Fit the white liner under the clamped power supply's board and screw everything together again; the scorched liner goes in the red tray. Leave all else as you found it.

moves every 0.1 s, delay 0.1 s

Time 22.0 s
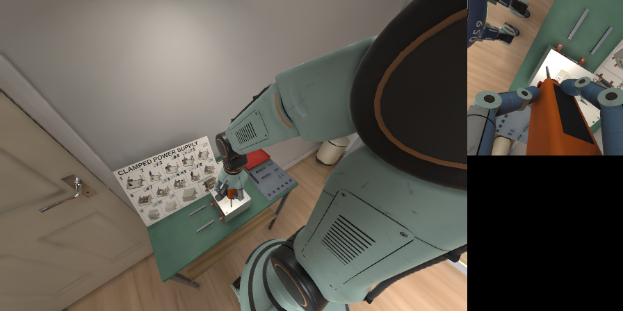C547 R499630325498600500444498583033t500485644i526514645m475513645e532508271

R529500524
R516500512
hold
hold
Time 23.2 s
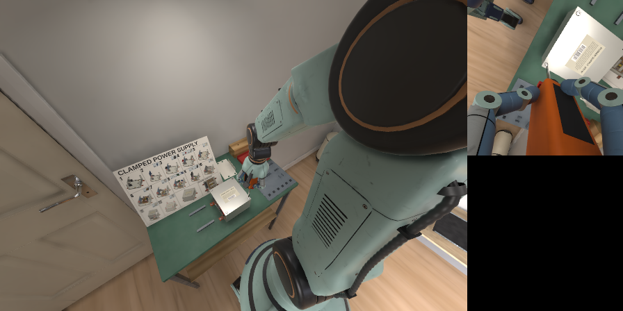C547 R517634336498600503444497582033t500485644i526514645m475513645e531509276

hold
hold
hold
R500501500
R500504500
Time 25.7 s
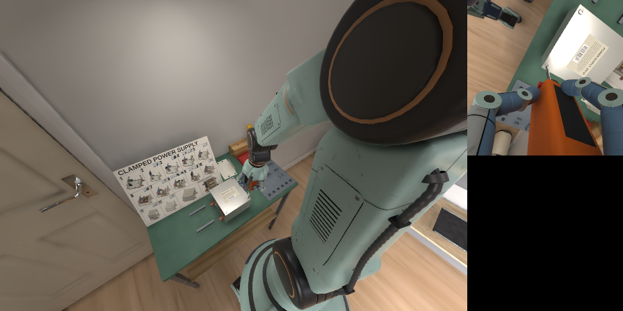C547 R517637337498600504444496583033t500486643i526515645m475514645e531509279

hold
hold
R500508500
hold
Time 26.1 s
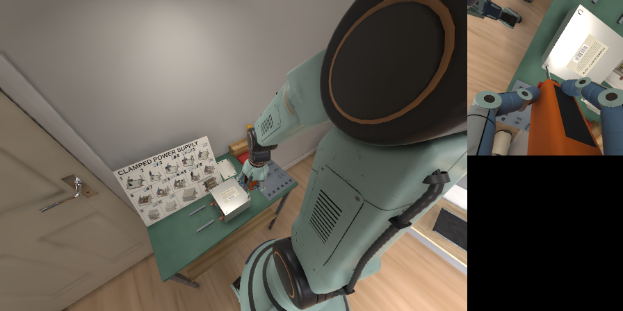C547 R517637337498600504444496583033t500486643i526515645m475514645e531509279

R500508500
hold
hold
R500508499
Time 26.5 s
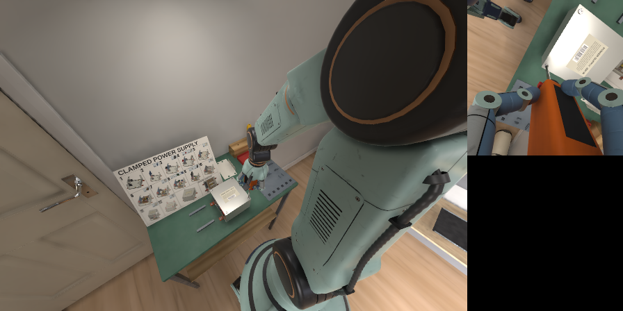C547 R517636337498600504444496583033t500486643i526515645m475514645e531509279

hold
hold
hold
hold
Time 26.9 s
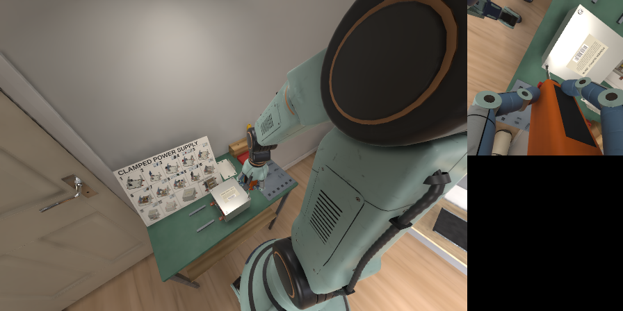C547 R517636337498600504444496583033t500486643i526515645m475514645e531509279

hold
R500507500
R500503500
R500498499
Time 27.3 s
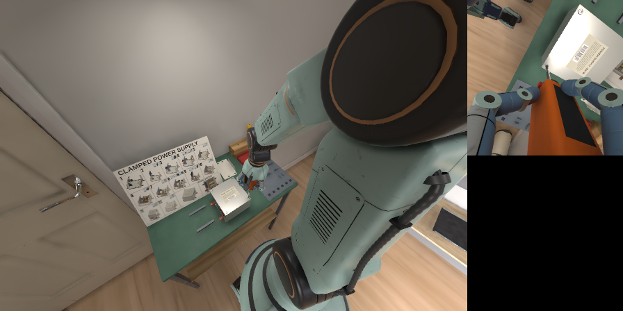C547 R517636337498600504444496583033t500486643i526515645m475514645e531509278

R500495499
R499491501
R494486509
R486484519
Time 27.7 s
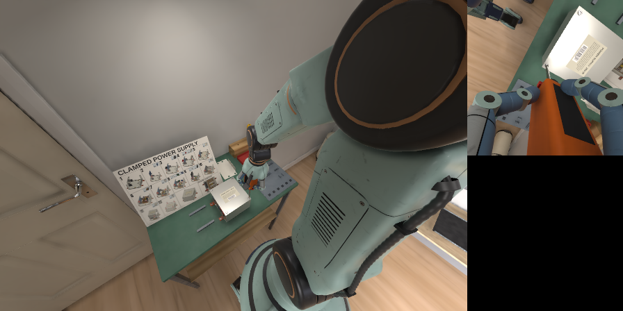C547 R517634336498600503444497582033t500485644i526514645m475514645e531509276

R477490533
R470497542
R471501540
R477501531
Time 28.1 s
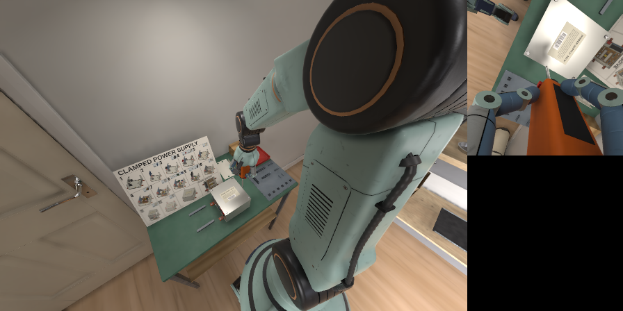C547 R508630349499600503444497583033t500485644i526514645m475514645e528511285

R487500517
hold
hold
hold
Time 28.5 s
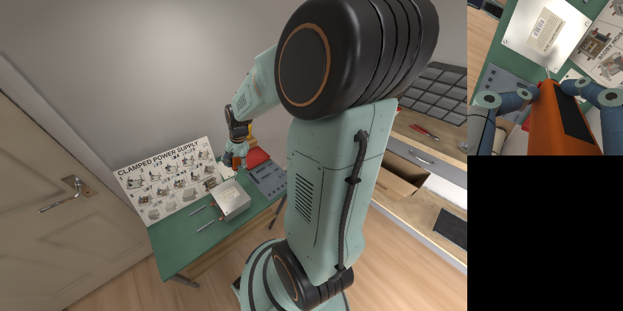C547 R501631358499600503444497582033t500485644i526514645m475514645e524513293

R498501506502500502500
R495503511
R494505514501500501500
R493507515
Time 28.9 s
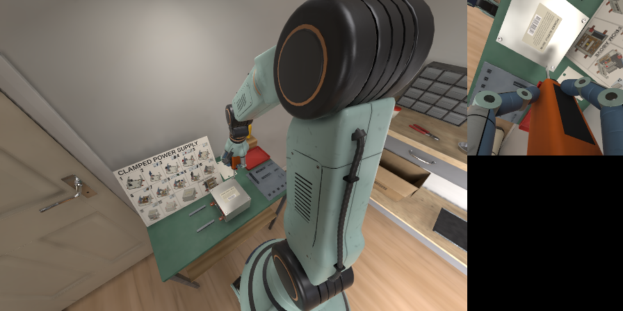C547 R500631361497600504444495582033t500485644i526514645m475514645e524514295

R495507509
R498505502
hold
hold
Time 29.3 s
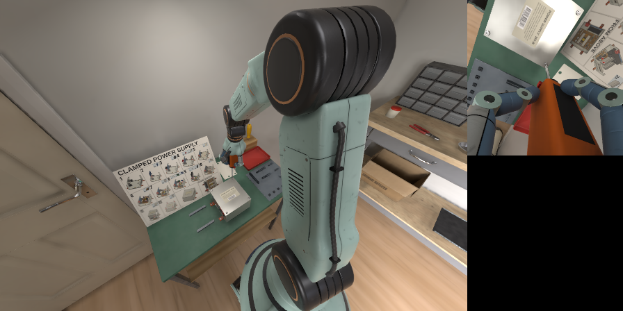C547 R498634364497600504444494582033t500485644i526514645m475514645e522516299

hold
hold
R501502501
R501504501
R501504501
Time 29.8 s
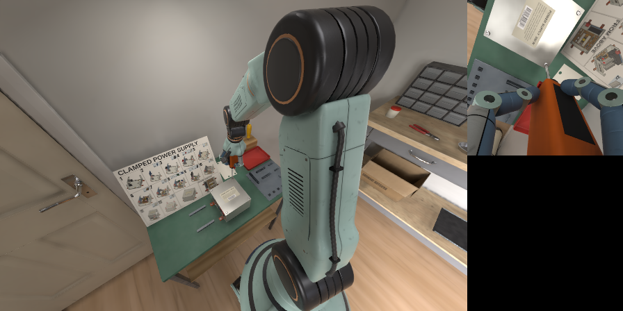C547 R498635365496600505444494582033t500485644i526514645m475514645e522516299

R500504500
R500504499
R500504499
R500506500
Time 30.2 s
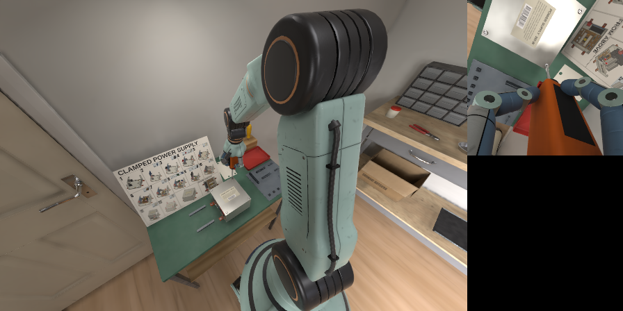C547 R498637365496600505444494582033t500485644i526514645m475514645e522517301

R500508500
hold
hold
hold
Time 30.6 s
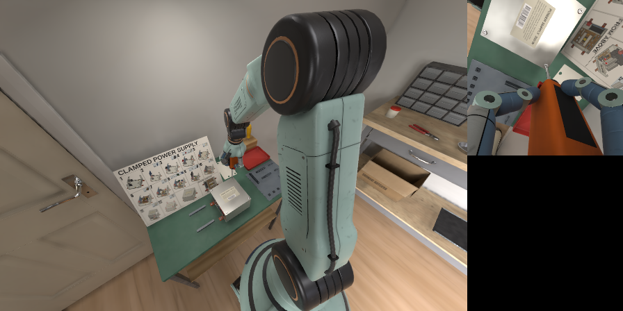C547 R498637365496600505444493582033t500486643i526515645m475514645e522517301

hold
hold
hold
hold
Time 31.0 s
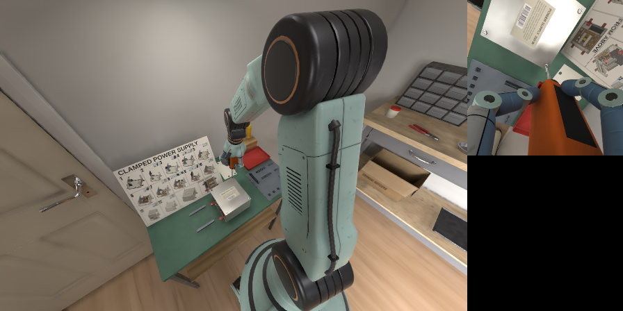C547 R498637365496600505444493582033t500486643i526515645m475514645e522517301

hold
R500508500
hold
hold
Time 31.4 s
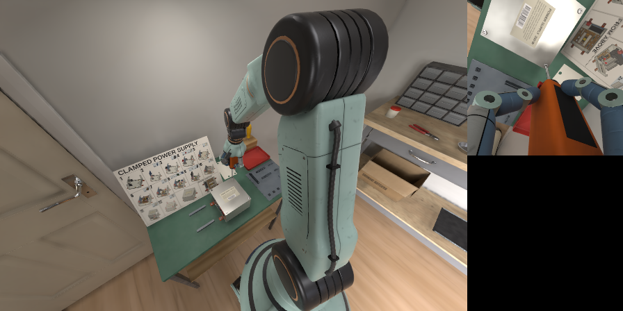C547 R498637365496600505444493582033t500486643i526515645m475514645e522517301

hold
hold
hold
R500508500
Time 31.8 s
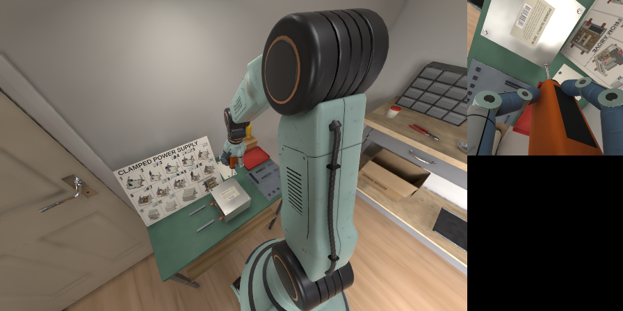C547 R498636365496600506444493582033t500486643i526515645m475514645e522517301

hold
hold
hold
hold
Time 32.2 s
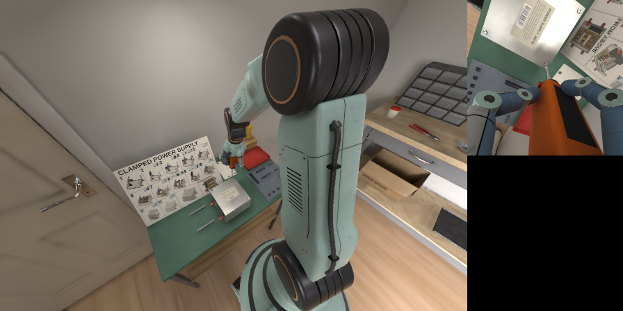C547 R498636365496600506444493582033t500486643i526515645m475514645e522517301

hold
hold
hold
hold
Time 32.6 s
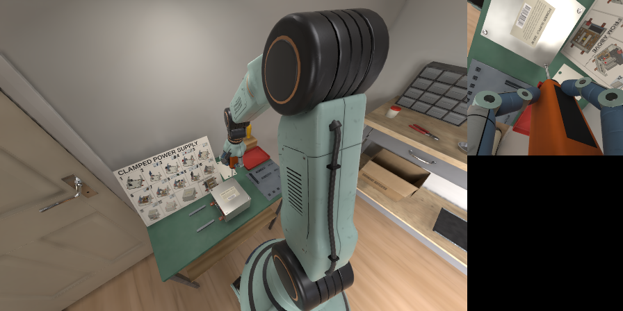C547 R498636365496600506444493582033t500486643i526515645m475514645e522517301

hold
hold
hold
hold
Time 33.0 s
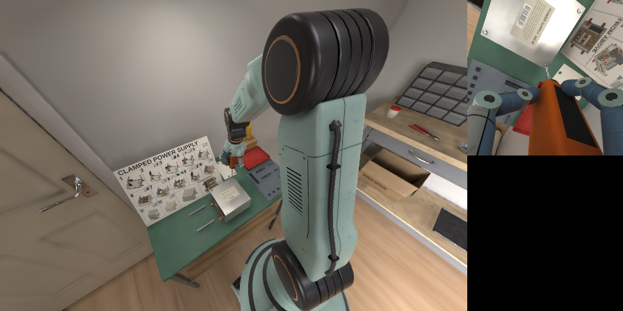C547 R498636365496600506444493582033t500486643i526515645m475514645e522517301

hold
R500503499
R500498499
R500495500
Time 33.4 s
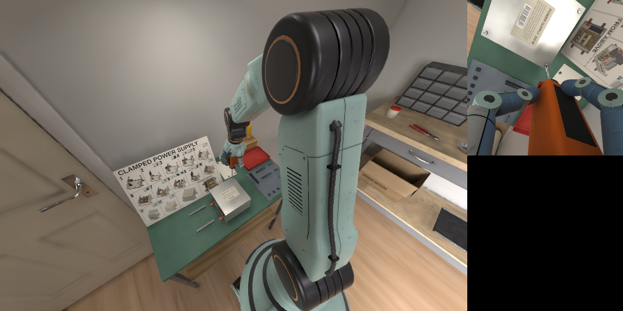C547 R498636365496600505444493582033t500486643i526515645m475514645e522516300

R500491499
R495486494
R488484488
R479489478
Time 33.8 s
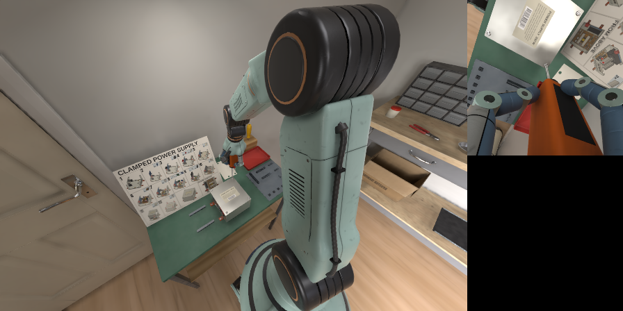C547 R497633364496600505444494582033t500485644i526514645m475514645e522515297

R471496469500501500500
R468500465
R468500466
R473500470
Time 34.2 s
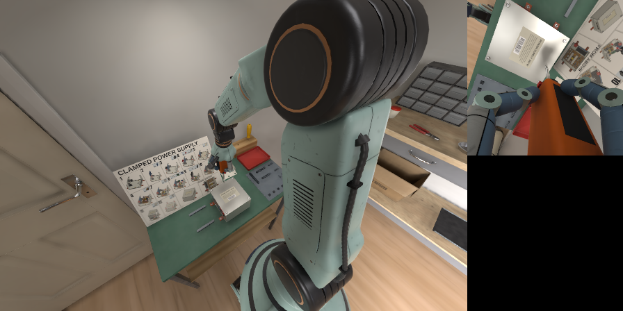C547 R486630352497600505445494583033t500485644i526514645m475514645e521513290

R479499477
R489499488
R497500496
hold
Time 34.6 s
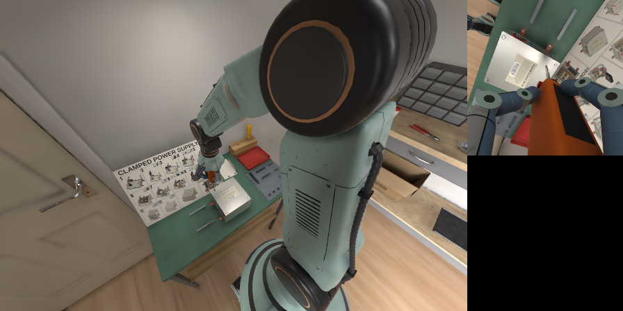C547 R477630342497600505444494583033t500485644i526514645m475514645e520512287

hold
R495501506499500500500
R490503511
R489506513
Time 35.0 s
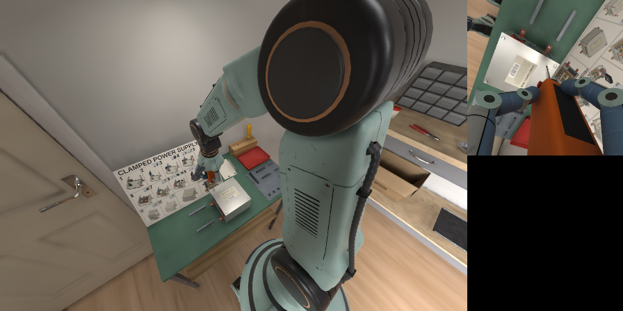C547 R476631343497600504445495583033t500485644i526514645m475514645e519513288

R490507511
R494507506500500500500
R499505501
hold
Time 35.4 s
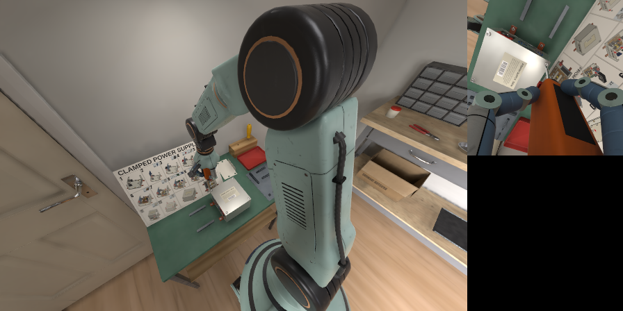C547 R472634347497600503445495583033t500485644i526514645m475514645e515515293

hold
R500500500
hold
hold
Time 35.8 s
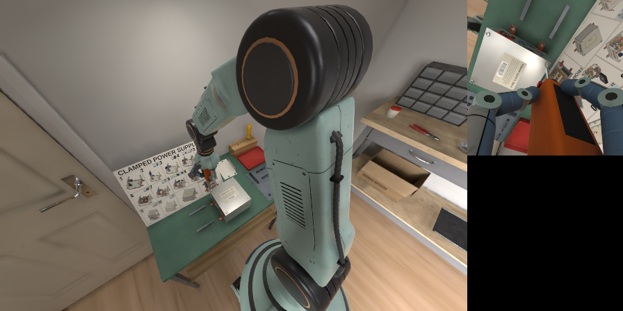C547 R472635347497600504445495583033t500485644i526514645m475514645e514515293

hold
R500501499
R500503499
R501504500
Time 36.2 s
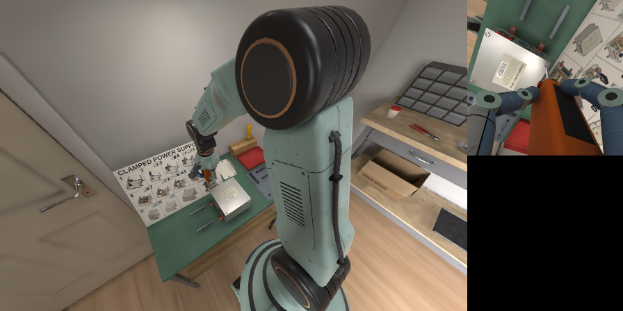C547 R472635347497600504445495583033t500485644i526514645m475514645e514516293

R501504500
R500504500
R500506500
R500508500
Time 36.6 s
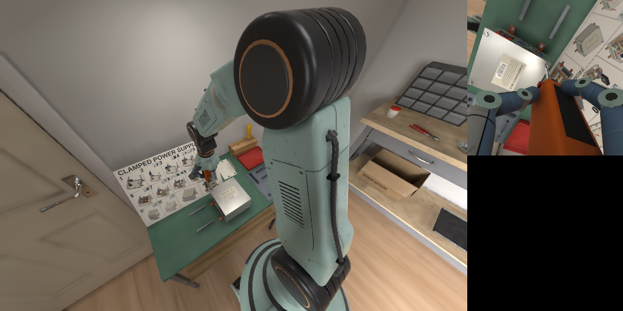C547 R472636348496600504445495583033t500486643i526515645m475513645e514516294

R500510499
R500510499
R500509500
hold
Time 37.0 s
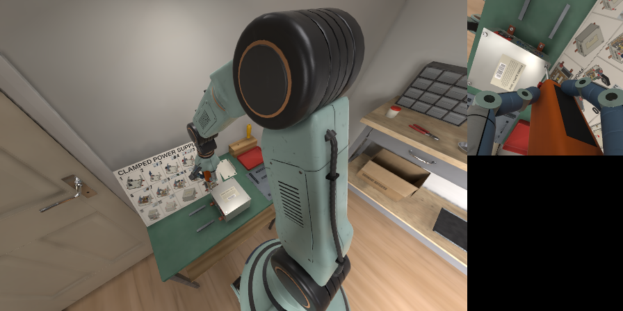C547 R472637348496600504445494583032t500486643i526515645m475513645e513516295

hold
hold
hold
hold
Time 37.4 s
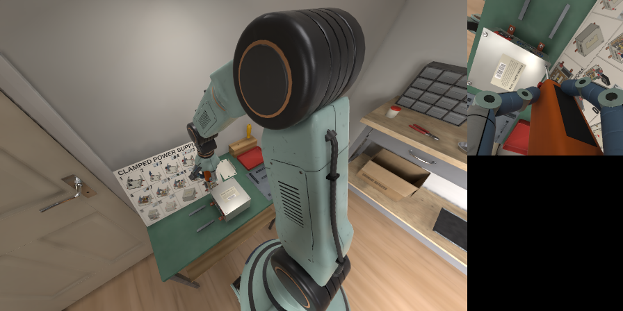C547 R472637348496600504445494583032t500486643i526515645m475514645e513516295

hold
R500508500
hold
hold
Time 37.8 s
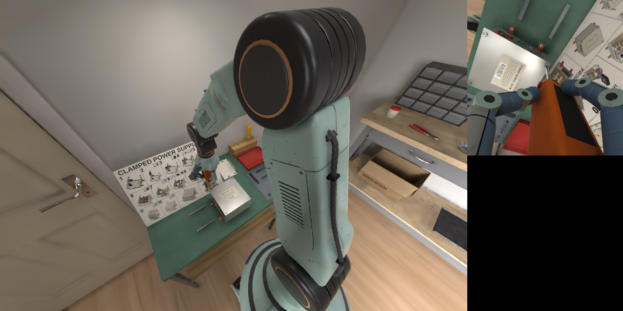C547 R472637348496600505445494583032t500486643i526515645m475514645e513516294

hold
hold
hold
hold
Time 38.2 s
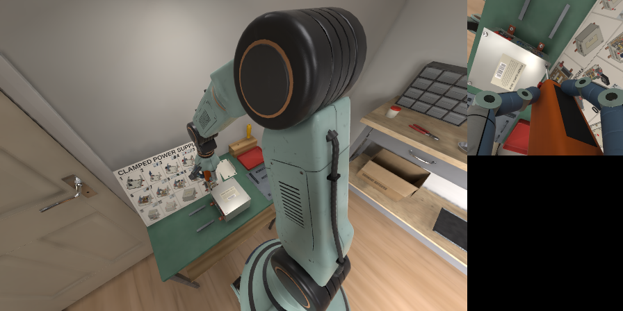C547 R472636348496600505445494583032t500486643i526515645m475514645e513516294

hold
R500509500
hold
hold
